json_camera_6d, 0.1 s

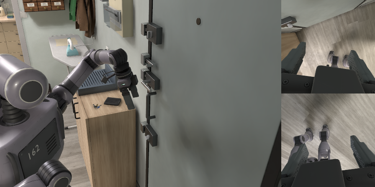R -200 377 691, 0 89 46, -25 45 -86, 94. L -33 31 1138, 28 86 44, -16 49 -86, 94. Camera 1752, 1 -89 -46
{"right": {"position": [-0.200, 0.377, 0.691], "rotation": [0.968, 0.121, -0.221, -0.252, 0.449, -0.858], "gripper": 0.094}, "left": {"position": [-0.033, 0.031, 1.138], "rotation": [0.947, -0.170, -0.274, -0.160, 0.489, -0.858], "gripper": 0.094}}

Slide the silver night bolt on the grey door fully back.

{"right": {"position": [-0.200, 0.377, 0.691], "rotation": [0.968, 0.122, -0.220, -0.252, 0.448, -0.858], "gripper": 0.094}, "left": {"position": [-0.016, 0.023, 1.168], "rotation": [0.905, -0.317, -0.285, -0.093, 0.505, -0.858], "gripper": 0.094}}
